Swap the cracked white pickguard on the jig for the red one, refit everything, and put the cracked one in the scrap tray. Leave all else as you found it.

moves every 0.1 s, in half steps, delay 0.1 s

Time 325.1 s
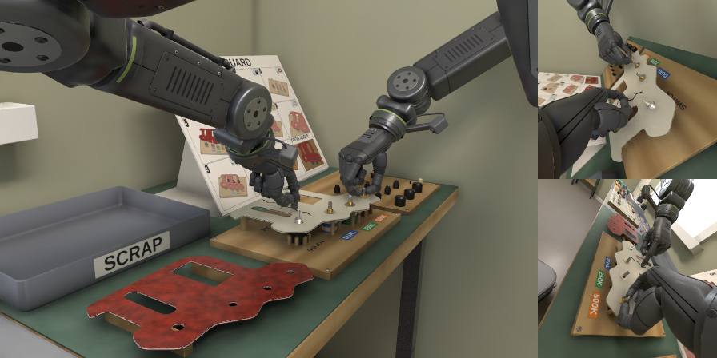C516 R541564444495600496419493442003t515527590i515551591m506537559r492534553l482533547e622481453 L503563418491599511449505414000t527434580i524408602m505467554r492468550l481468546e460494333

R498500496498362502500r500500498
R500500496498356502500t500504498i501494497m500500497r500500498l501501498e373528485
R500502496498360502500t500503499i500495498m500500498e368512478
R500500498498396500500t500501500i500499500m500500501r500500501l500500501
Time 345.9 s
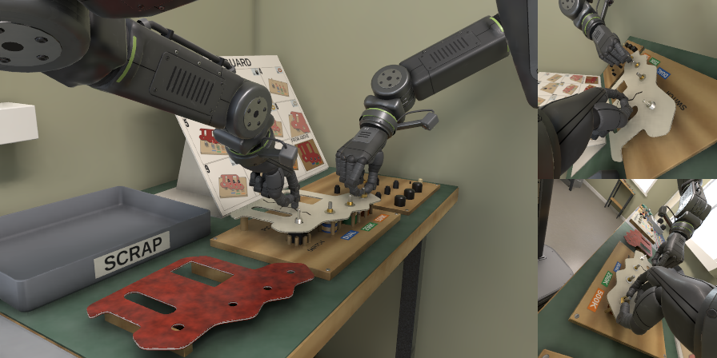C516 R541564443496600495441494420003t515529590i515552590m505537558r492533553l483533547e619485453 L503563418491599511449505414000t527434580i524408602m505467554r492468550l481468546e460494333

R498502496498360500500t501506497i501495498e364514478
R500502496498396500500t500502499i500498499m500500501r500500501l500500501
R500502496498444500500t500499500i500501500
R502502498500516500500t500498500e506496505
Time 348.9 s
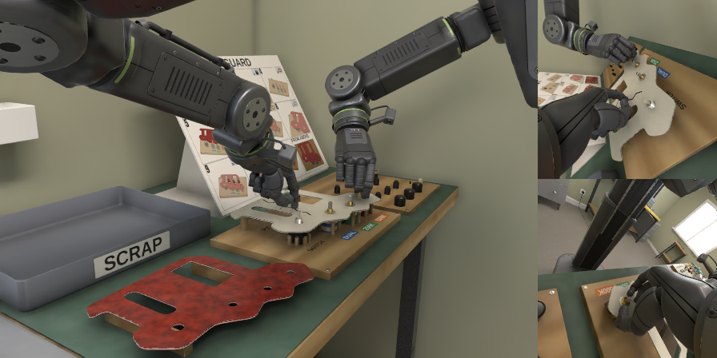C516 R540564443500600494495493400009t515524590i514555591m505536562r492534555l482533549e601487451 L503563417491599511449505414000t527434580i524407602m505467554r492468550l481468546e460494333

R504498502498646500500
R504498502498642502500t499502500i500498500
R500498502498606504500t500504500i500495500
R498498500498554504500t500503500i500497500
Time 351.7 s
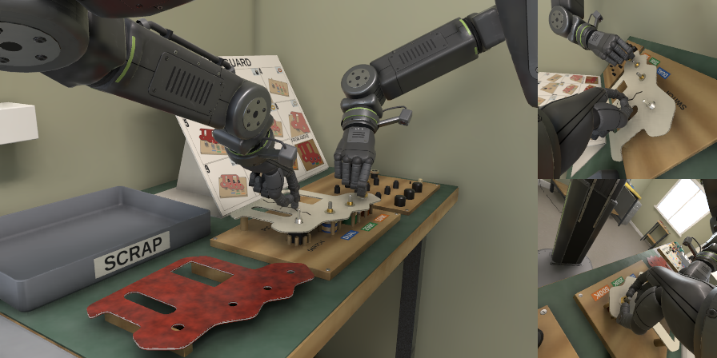C516 R541564443498600494476494403003t514529590i515551591m506536557r492534551l482533546e604488452 L503563418491599511449505414000t527434580i524408602m505467554r492468550l481468546e460494333

R502500500500516498500t500498500
R502500502500576498500t500498500i500503500e565490515
R502500502500618500500t500498500
R502498502500638500500i500501500e623472517
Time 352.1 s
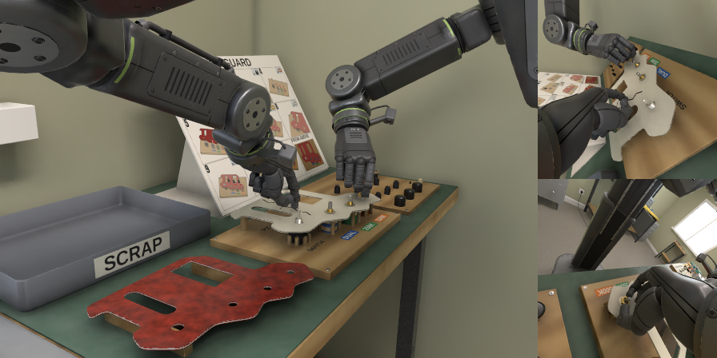C516 R540564443500600493495493400005t514527590i515552591m506536558r492534552l482533547e601487451 L503563418492599511449505414000t527434580i524408602m505467554r492468550l481468546e460494333

R502498502500646500500t500498500i500501501m500500502r500500502l500500501
R502498504498642502500t500503500i499499501m500500505r500500504l500500503
R502498502498606504500t500502499i499500500m500500504
R500496500498556504500t501505498i501497498m500500501r500501501l500500501
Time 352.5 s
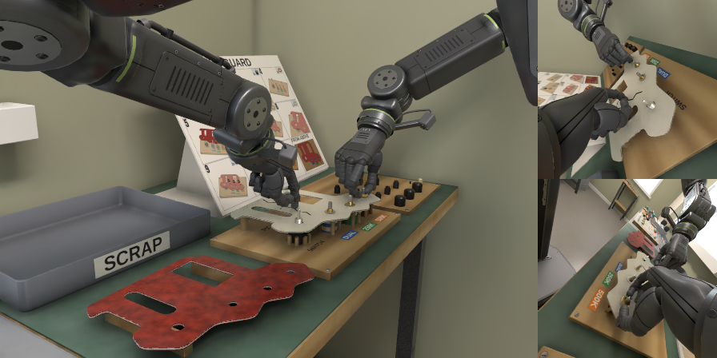C516 R541564443497600496436495423007t514525590i515554591m506536559r492533553l482533548e618483453 L503563418491599511449505414000t527434580i524408602m505467554r492468550l481468546e460494333

R498496498498484502500t501500500i500498500m500500501r500500501l500500501
R496498496500422500500t500501499i500497499m499500500r500500499l501500500
R496498498500380502500t500502499i500497499m500500498r500500498l501500498e426550494
R498500498498362502500
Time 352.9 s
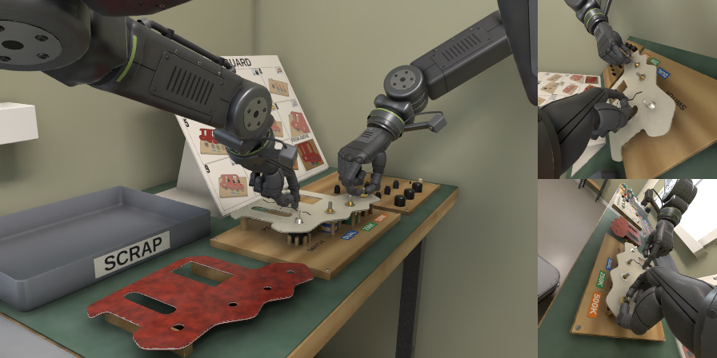C516 R541564443495600496422494437004t515527590i515552591m505536562r492534555l482533550e621483453 L503563418491599511449505414000t527434580i524408602m505467554r492468550l481468546e460494333

R498500498498354502500m500500497r500500498l500500498e371528485
R498500496498360500500i500498500m500500499e366514478
R498500498498396500500t500501500i500499500m500500501r500500501l500500501
R500500498498446500500t500499500i500501500
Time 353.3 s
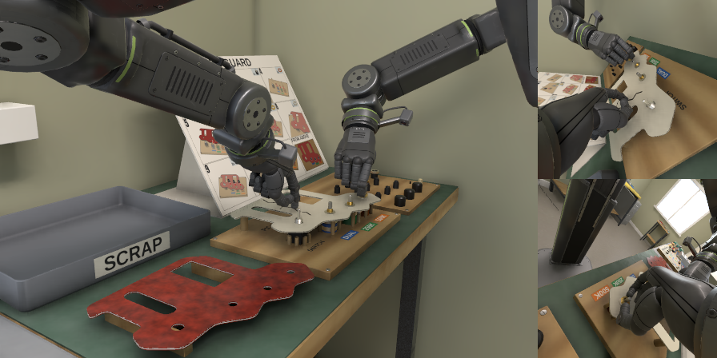C516 R541564443498600494475493403003t515528589i515552590m505536559r492534553l482533548e604488451 L503563418491599511449505414000t527434580i524408602m505467554r492468550l481468546e460494333

R500500500498516498500t500498500e506494503
R502500502500576498500i500502500 Li499521504
R502498502500618498500i500501500e602480521
R502498502500638500500
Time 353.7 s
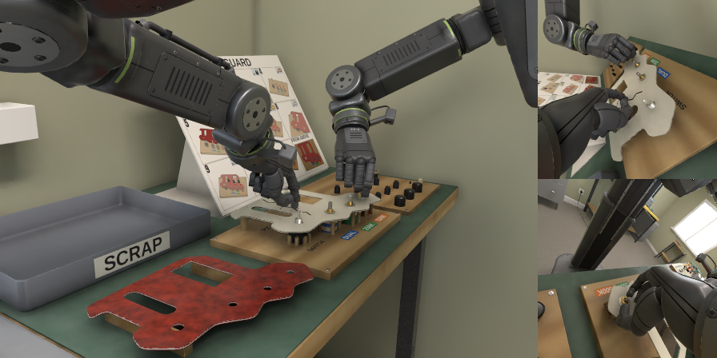C516 R540564443500600493494493400006t515526589i515553590m505536560r492534554l482533549e601488451 L503563418492599511449505414000t527434580i524408602m505467554r492468550l481468546e460494333

R502498502500646500500t500499501i500501501m500500501r500500501e620468510
R502498502498642502500t500502501i500499501m500500502l500500501e596458506
R502498502498606504500t500501500i500500501
R500496500498556504500t500504499i500496499m500501500r499500500
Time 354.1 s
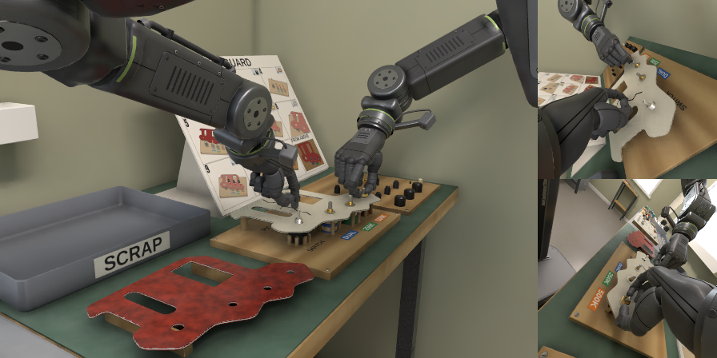C516 R541564443497600496429495430007t515526590i515554591m505536561r492534555l482533549e618483453 L503563418491599511449505414000t527434580i524408602m505467554r492468550l481468546e460494333

R498496498498484502500t501507497i501493497m500500497r500500498l500500498
R496498496500422500500t501509496i501492496e458534498 Li500520504
R496500498500380500500m500500497r500500497
R498500498498360502500t501509496i501493497m500500497l501500498e390538491
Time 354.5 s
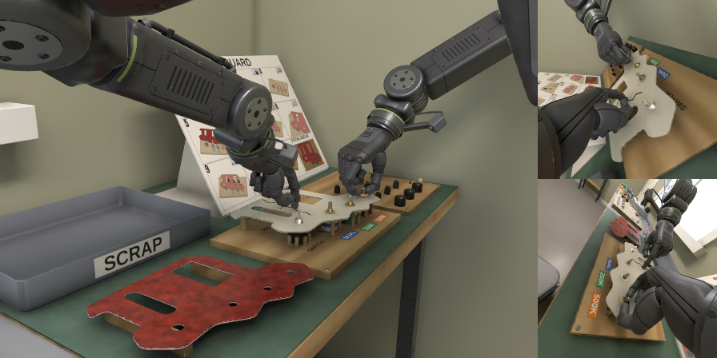C516 R541564443495600496418494443003t515528590i515551591m505537560r492534554l482533549e621482453 L503563418491599511449505414000t527434580i524408602m505467554r492468550l481468546e460494333

R498500498498354502500r500500498
R500502496498360502500t501506497i501494498e368516478
R500502498498396500500t500502499i500498499m500500501r500501500l500500501
R500502498t500499500i500501500r500500501
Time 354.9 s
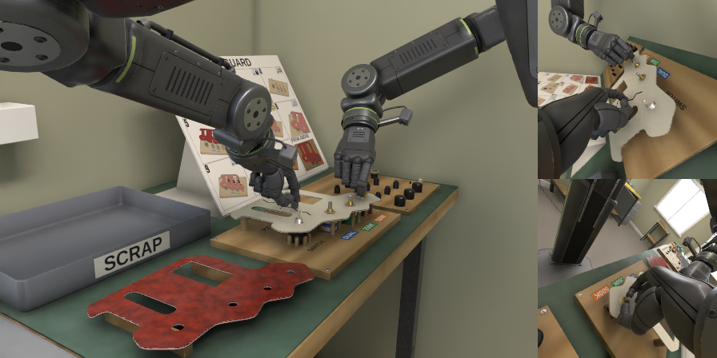C516 R541564443498600493485493401003t514528590i515551591m505536557r492534551l483533546e604487452 L503563418491599511449505414000t527434580i524408602m505467554r492468550l481468546e460494333

Rt500498500
Rt500497500i500502500
R502500500500496500500t500497501i500503500
R500500500t500497500 Li500520505
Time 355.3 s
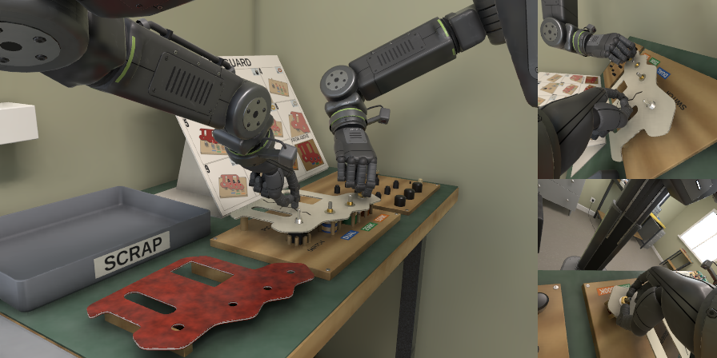C516 R541564443501600493511493401005t514527590i515552590m505537558r492534552l482533547e596488450 L503563418491599511449505414000t527434580i524408602m505467554r492468550l481468546e460494333

Ri499503500m500500502r500500501l500500501
Rt500498500i499502501m500500503r500500502
R500500500500508500500t501500501m500500504r500500503l500500502
R500500500500544500500t501503500i501497500m500500502e539494510 Li500520504
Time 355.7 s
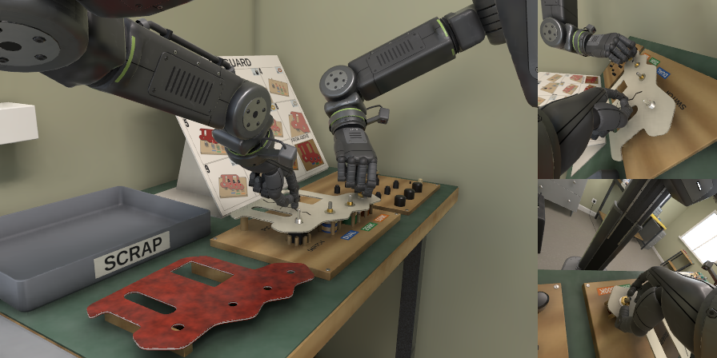C516 R541564443501600493512493401010t514524590i514556591m505536560r492533553l482533548e596488450 L503563417491599511449505414000t527434580i524407602m505467554r492468550l481468546e460494333

R502500502500586500500t500501500i500499500m500500501
R502498502500622500500t500503499i500497499e612482522
R502498502500640500500t500499500i500500501
R504498502498646500500 Li499520504
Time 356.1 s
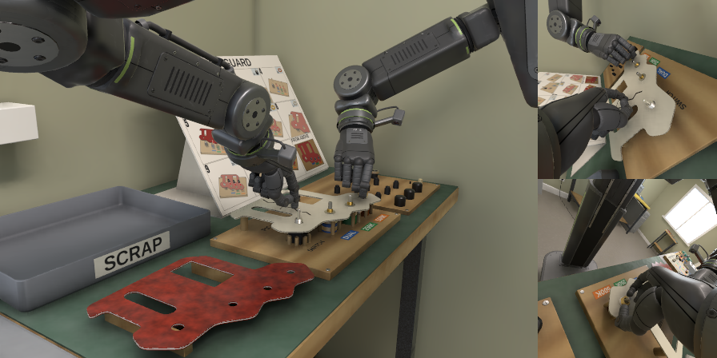C516 R540564443499600494479493403007t514525590i515554591m505536562r492533555l482533550e605487452 L503563418492599511449505414000t527434580i524407602m505467554r492468550l481468546e460494333

R504498502498642502500t500500501i500498501
R502498502498606504500t500500501i500499499
R500496500498556504500t500504499i500496498m500500499r500500499
R498496498498484502500t500507497i501493497m500500497r500500498l500500498
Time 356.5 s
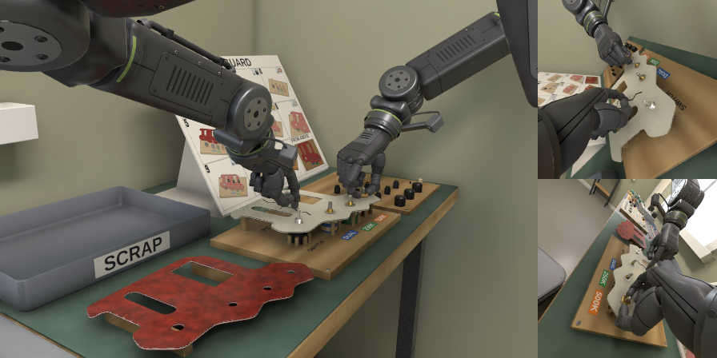C516 R541564443496600497419494441007t515525591i515553592m505536562r492534555l482533550e621482453 L503563418491599511449505414000t527434580i524408602m505467554r492468550l481468546e460494333

R496498498498422500500t501509495i502491496r500500497e462538496
R496500498500380500500t501506497i501494497m500500497l501500498 Li500520504
R498500498498360502500t501508497i501493497m500500497r500500498l501500498e390538491
R498502498498354502500r500500498
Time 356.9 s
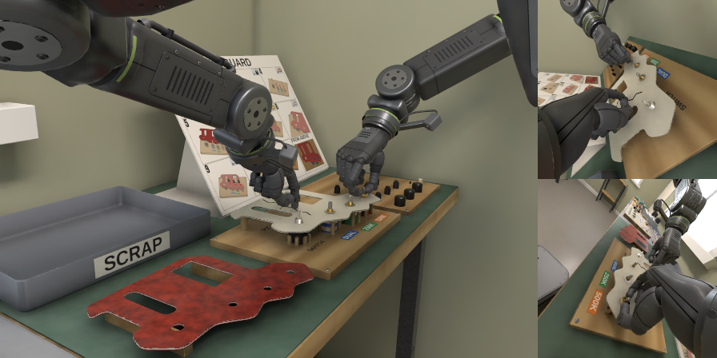C516 R541564443496600495434494425003t515528590i515551590m506536559r492533553l482533548e618485453 L503563418491599511449505414000t527434580i524408602m505467554r492468550l481468546e460494333

R498502496498360502500t501506498i501494498e368514478
R500502498498396500500t500502499i500498499m500500501r500500501
R500502498498446500500t500499500i500501500l500500501
R500502500500516498500t500498500e508494503
